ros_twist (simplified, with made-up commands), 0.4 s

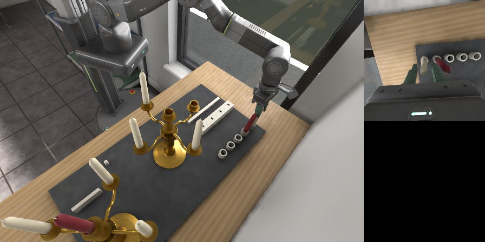R 820 -178 134, 16 -8 -98, -45 -89 0, 36. Camera 649 -738 742, -16 54 -83, 94 33 4

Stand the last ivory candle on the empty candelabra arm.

twist: {linear: {x: 0.001, y: 0.000, z: 0.000}, angular: {x: 0.00, y: 0.00, z: 0.00}}
gripper: {position: 0.004}
